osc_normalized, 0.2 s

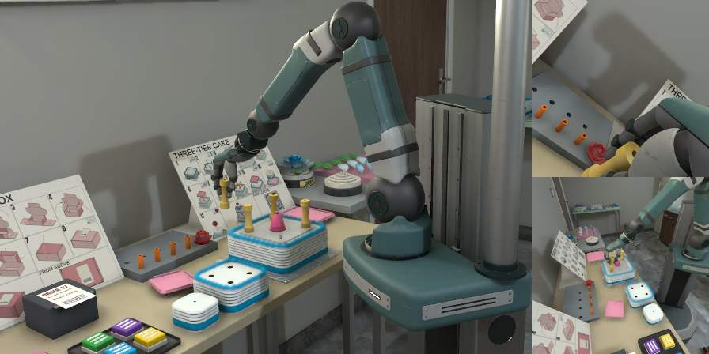R 302 -462 975, 7 -13 -99, 43 -89 14, 10, tips 15 33 125, 24 60 125, 7 57 126. Base. Camera 622 1074 1413, -26 -93 -25, -96 28 -5

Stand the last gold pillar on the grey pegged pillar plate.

[-0.257, 0.122, -0.004, 0.003, -0.001, -0.091, 1.00, 0.000, 0.000, 0.000, 0.000, 0.000, 0.000, 0.000, 0.000, 0.000, 0.000, 0.000, 0.000]
